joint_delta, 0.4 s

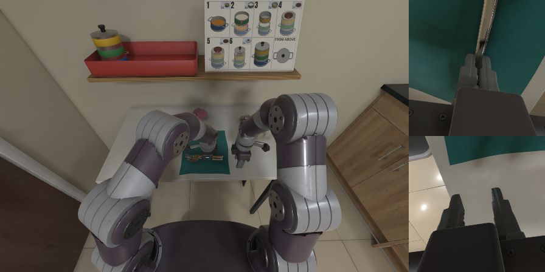R joints -4 22 11 114 0 33 -86, 414 -164 66, 1 0 -100, 100 0 1, 38. L joints -30 21 34 86 -16 28 -47, 464 -13 41, 24 1 -97, -97 0 -24, 7. Torso joints 562. Base. Head 0 48. Camera 21 -1 686, 67 0 -74, 0 -100 0

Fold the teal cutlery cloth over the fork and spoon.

L500498503505505492497497 B500500500
